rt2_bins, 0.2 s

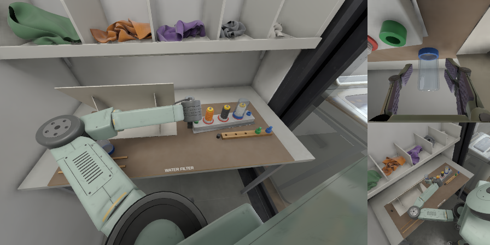R 681 -269 871, 71 -33 -62, 43 90 0, 68. Base. Head -24 47. Camera 228 -32 1307, 62 -28 -73, -41 -91 0

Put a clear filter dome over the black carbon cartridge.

0 141 121 128 128 128 128 109 128 128 128 128 128
